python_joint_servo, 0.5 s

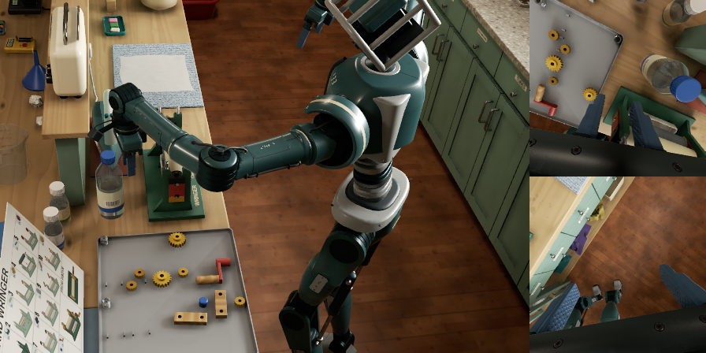R joints 132 75 -106 131 -78 93 -125, 356 -288 1193, 26 1 -96, 0 -100 -1, 110. L joints 99 67 -94 81 -87 95 -112, 482 448 1105, 0 -1 -100, 80 -60 0, 35. Torso joints 488. Base. Camera -415 1521 2286, 33 -68 -65, -86 -50 9
right.servo_j([2.305, 1.316, -1.850, 2.284, -1.364, 1.619, -2.182])
right.gripper.move(0.110)
left.servo_j([1.732, 1.166, -1.636, 1.422, -1.511, 1.665, -1.963])
left.gripper.move(0.035)
torso.move(0.488)
base.move(0.000, 0.000, 0.000)

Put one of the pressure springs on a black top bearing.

right.servo_j([2.306, 1.315, -1.849, 2.282, -1.362, 1.620, -2.182])
left.servo_j([1.548, 1.084, -1.689, 1.087, -1.505, 1.445, -2.010])
torso.move(0.487)
